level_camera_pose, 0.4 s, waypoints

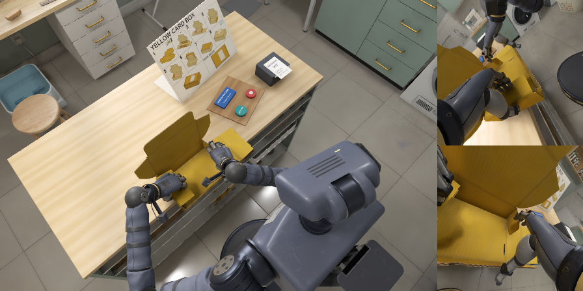R -21 1101 453, -4 99 10, -43 -10 90, 96, tips 12 -28 112, 21 120 114, 4 126 111, -12 119 114, -29 116 94. L -174 1087 331, 4 100 6, -73 7 -68, 47, tips 15 -15 124, 21 -78 125, 4 -77 125, -12 -78 122, -28 -80 109. Base. Camera 2025, -1 90 44, 100 1 0
R495775363496599510457490590096t500500500i500500500m500500500r500500500l500500500 L457772333504600506427507432047t500500500i500500500m500500500r500500500l500500500 B500500500

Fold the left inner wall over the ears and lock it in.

R492777362498600509469491595096t503502501m500497502 L456772333504600506427507432046t500499500m500501500
